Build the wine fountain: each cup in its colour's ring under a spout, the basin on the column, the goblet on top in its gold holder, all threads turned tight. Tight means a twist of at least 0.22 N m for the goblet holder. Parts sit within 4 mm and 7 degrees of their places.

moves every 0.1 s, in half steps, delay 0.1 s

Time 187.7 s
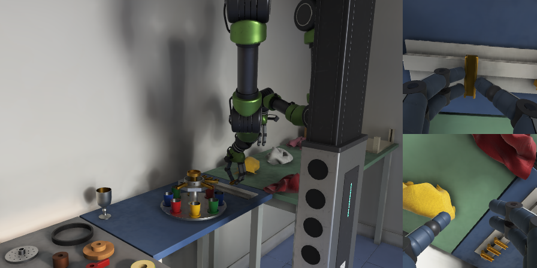C512 R574602684500600500499500400047t500467646i512531647m488531647e614555590 L541636642500600500425500566010t500514644i512486647m488488646e540552550

L497408422500482500500
L489414402499476499500
L473424379499468499500
L456434365497462497500
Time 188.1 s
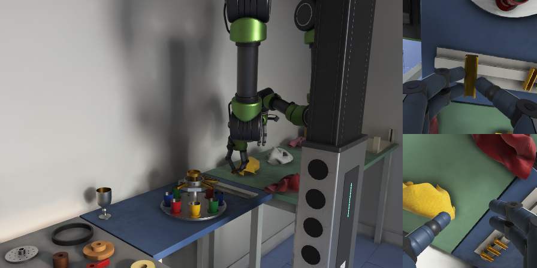C512 R574602684500600500499500400047t500467646i512531647m488531647e614555590 L541622633500600501420500560010t500514644i512486647m488488646e538555536

L435450357497456497500
L418462357497452497500
L400478363497450497500
L385490372497450497500
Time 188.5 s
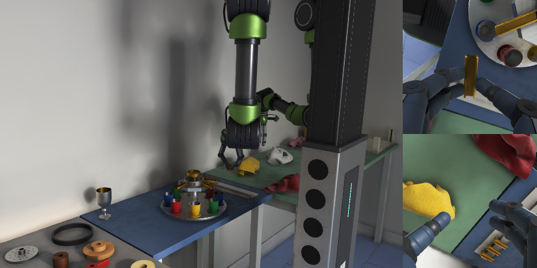C512 R574602684500600500499500400047t500467646i512531647m488531647e614555590 L531610607503600500407502537010t500514644i512486647m488488646e534557515

L377506388496452498500
L373518408497456500500
L383530432497464500500
L399538455499472501500
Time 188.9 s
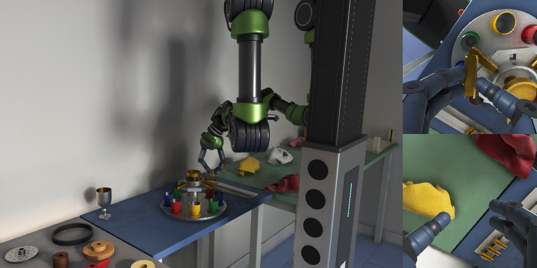C512 R574602683500600500499500400047t500467646i512531647m488531647e614555590 L511610588505600500401505510010t500514644i512486647m488488646e537555501

L430542476499480501500
L458540491499486501500
L480528497
hold
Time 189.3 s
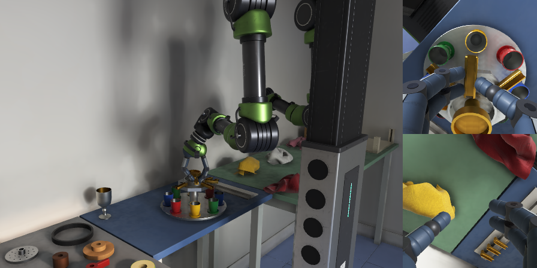C512 R574602683500600500499500400047t500467646i512531647m488531647e614555590 L497617582505600500400505496010t500514644i512486647m488488646e541555502

hold
hold
hold
Lt500491497i500509496
hold
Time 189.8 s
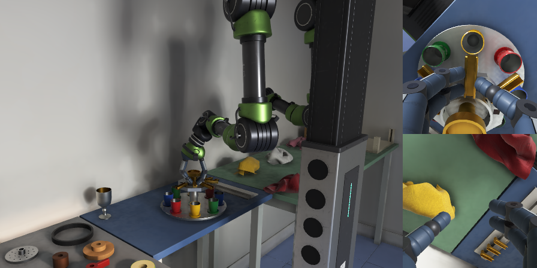C512 R574602683500600500499500400047t500467646i512531647m488531647e614555590 L496618582505600499400505494010t500514644i512486647m488488646e541555503

hold
hold
L503500500
L504500499500504500500
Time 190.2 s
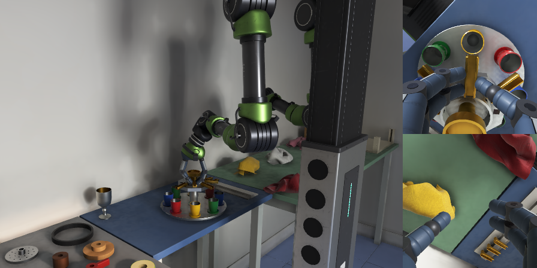C512 R574602684500600500499500400047t500467646i512531647m488531647e614555590 L496618582505600499400505494010t500515645i512487646m488488646e541555503

L504502499
L503506500
L501510499
L501512499
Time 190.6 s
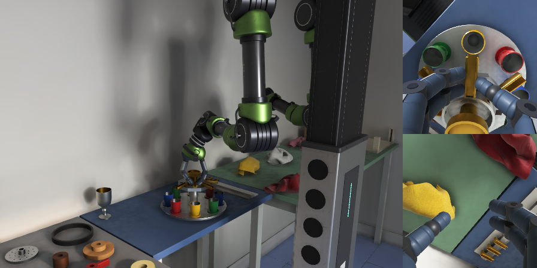C512 R574602683500600500499500400047t500467646i512531647m488531647e614555590 L496619582505600499400505496010t500515645i512487646m488488646e541555503

L501514499
L501514499
L501514499
hold
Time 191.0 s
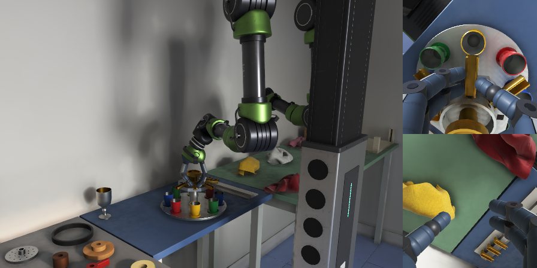C512 R574602683500600500499500400047t500467646i512531647m488531647e614555590 L496622582505600499400505496010t500515645i512487646m488488646e541555503

hold
L501498499
hold
hold
hold
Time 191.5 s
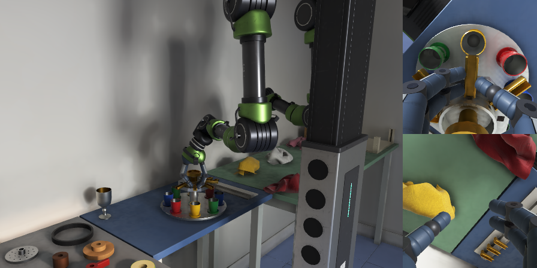C512 R574602683500600500499500400047t500467646i512531647m488531647e614555590 L496622582505600499400505496010t500515645i512487646m488488646e541555503

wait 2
Lt500494498i500505498m500505498
L501498499t500499500i500501500m500501500
Lt500501500i500499500m500499500
Lt500502500i500498500m500498500
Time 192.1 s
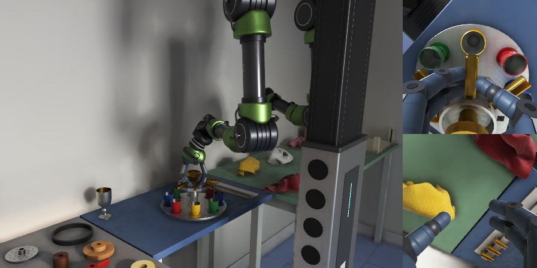C512 R574602683500600500499500400047t500467646i512531647m488531647e614555590 L496622582505600499400505496011t500515645i512487646m488487646e541555503

Lt500502500i500498500m500497500
hold
Lm500499500
Li500498500m500498500
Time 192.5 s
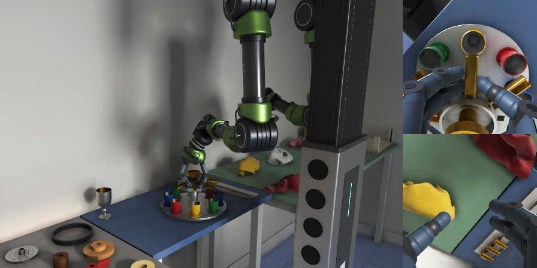C512 R574602683500600500499500400047t500467646i512531647m488531647e614555590 L496622582505600499400505496015t500517645i512485646m488485647e541555503

Lt500501500m500498500
hold
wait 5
R479502504500492500500t500503500i500497500m500497500 L500478497
R452506507500480497500t500511500i500489500m500488500 L496456493
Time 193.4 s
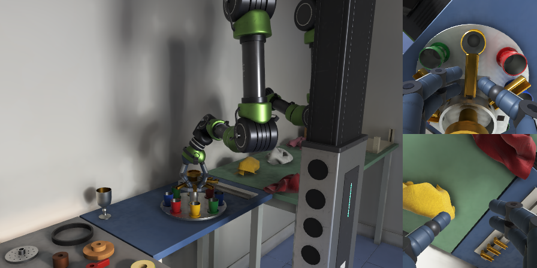C512 R574602683500600500499500400047t500467646i512531647m488531647e614555590 L496622582505600499400505496019t500519645i512483646m488482647e541555503

R408512511500464497500t500513500i500488500m500487500 L479428478501498501500
R372516511502452496500t500502499i500499499m500498499 L460414458500496503500
R346522506502446496500t500506498i500496499m500495498 L432416432500494503500
R335526498502442496500t500502500i500499500m500498500 L413432412500494503500
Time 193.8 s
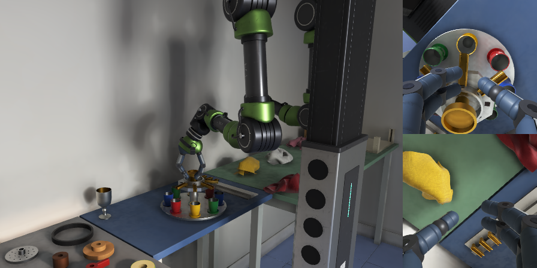C512 R561604685502600500517500401027t500477646i512522647m488521647e611556597 L493612579504600500400504495019t500519645i512483646m488482647e543554501

R331532488502442496500t500506499i500495499m500495499 L402452403500494503500
R331538476502444496500t500507498i500494499m500494499 L400466399498492504500
R337552465503446497500t500501500i500498500m500499500 L400476399498492504500
R348566457501450499500t500500501m500500501 L400484399498492504500
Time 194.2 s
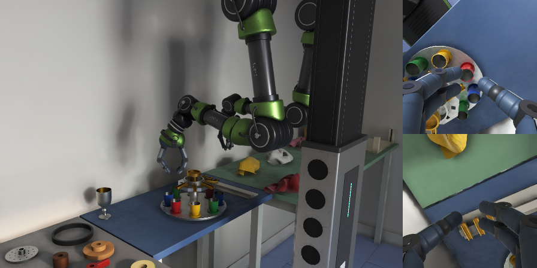C512 R532610684506600503549499413019t500482644i512519646m488518646e601556609 L477602564503600500400503491019t500519645i512483646m488482647e551554502

R371586455503456500500t500503500i500498500m500498500 L402488400500492506500
R395600457501464501500t500499500i500500501m500500501 L404492406500492506500
R432602463501476501500t500498501m500501501 L417494416
R462594472501484501500m500502500 L431498431498496504500
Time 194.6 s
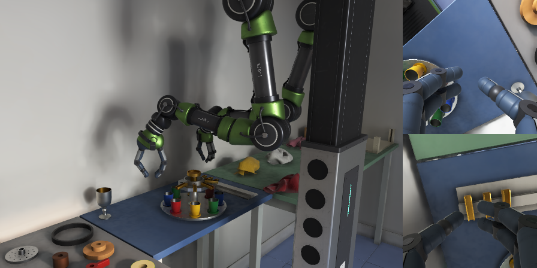C512 R506626677506600506572499431017t500483644i512518646m488516646e588554615 L458599545501600501401501486019t500519645i512483646m488482647e553554511

R486574483m500501500 L457510455
R499552490500496503500 L481520477
R503530494 L497518491499498501500
L501510499
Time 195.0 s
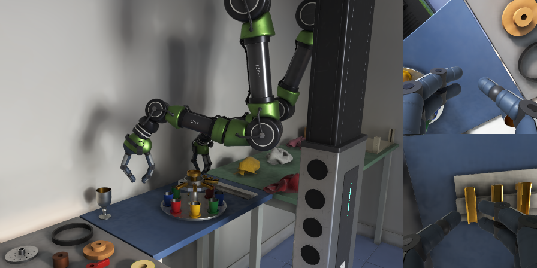C512 R502637674506600506575500434020t500481646i512519647m488518647e583552617 L450601538500600500401500485019t500519645i512483646m488482647e550555515

hold
hold
hold
L501498499
hold
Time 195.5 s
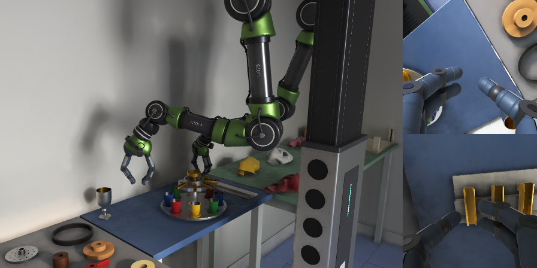C512 R502639674505600506576500435021t500481646i512519647m488518647e583552618 L450602538500600500401500484019t500519645i512483646m488482647e550555515

R504498499
R506498500
hold
hold
L501498499
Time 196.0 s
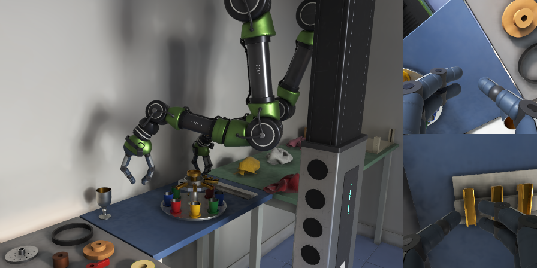C512 R503639674505600506576500435021t500481646i512519647m488518647e583552618 L450602538500600500401500484019t500519645i512483646m488482647e550555515

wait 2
R503510500
R503522500
R503528500 L503498500
R503526500
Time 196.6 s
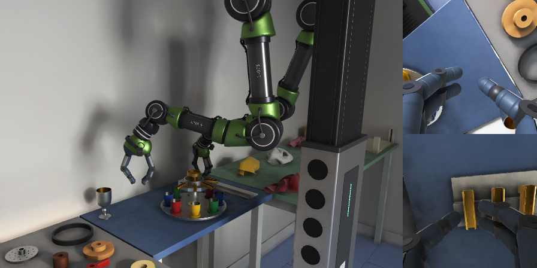C512 R503641674505600506576500435021t500481646i512519647m488518647e582552618 L450602538500600500401500484019t500519645i512483646m488482647e550555515

R501518499
R501508499
hold
Rt500505500i500495500m500496500
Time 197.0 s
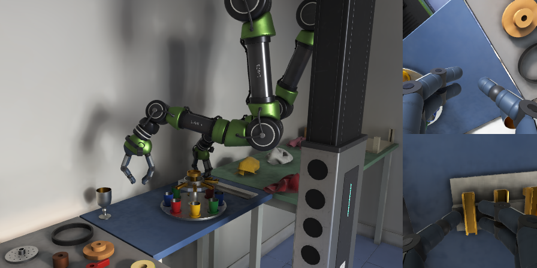C512 R503644674505600506576500435021t500481646i512519647m488518646e581552619 L450602538500600500401500484019t500519645i512483646m488482647e550555515

hold
Rt500506500i500494500m500496500
Rt500506500i500494500m500496500
Rt500501499i500499499m500495500
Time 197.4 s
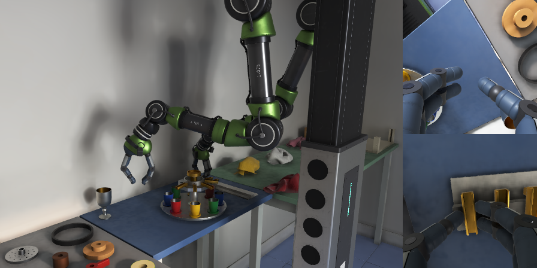C512 R503644674505600506576500435013t500485646i512514647m488515646e581552619 L450602538500600500401500484019t500519645i512483646m488482647e550555515

Rt500504498i500497498m500498499
Rt500508496i500494497m500495498
Rt500513494i500490496m500493497
hold
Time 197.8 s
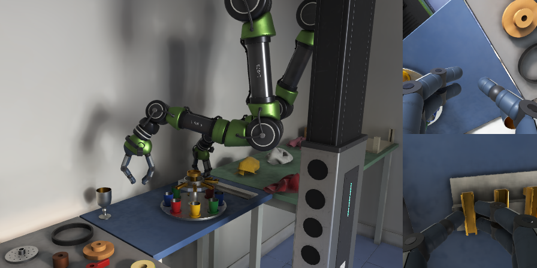C512 R503644674505600506576500435012t500485645i512514646m488514646e581552619 L450602538500600500401500484019t500519645i512483646m488482647e550555515

Rt500512496
Rt500511496
Rm500492498
hold
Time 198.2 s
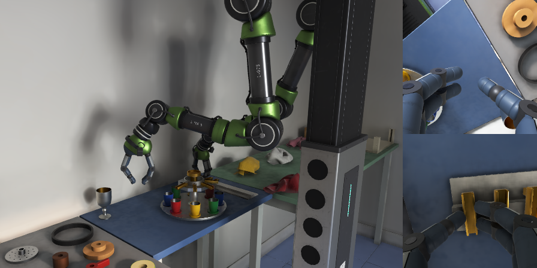C512 R503644674505600506576500435010t500487645i512514646m488514646e581552619 L450602538500600500401500484019t500519645i512483646m488482647e550555515

hold
R503488500
R500470497500502500500
R492436488500506500500
R481408471500512500500
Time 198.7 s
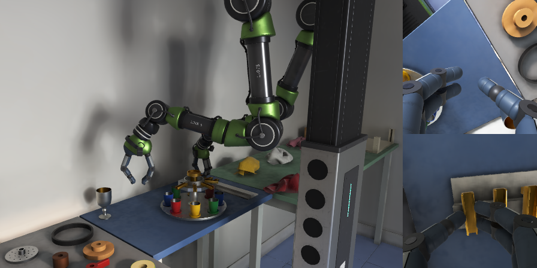C512 R503641674505600506575500434010t500487645i512514646m488514646e581552619 L450602538500600500401500484019t500519645i512483646m488482647e550555515

R462398440499522499500
R444404410497530500500
R435424383497536500500
R432442366497540500500
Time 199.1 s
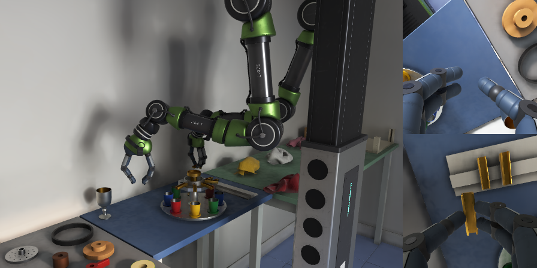C512 R497627665506600505568499426010t500487645i512514646m488514646e583553614 L450602538500600500401500484019t500519645i512483646m488482647e550555515

R437460356497544497500
R441468352497544497500
R450478346497546497500
R455484343497544500500
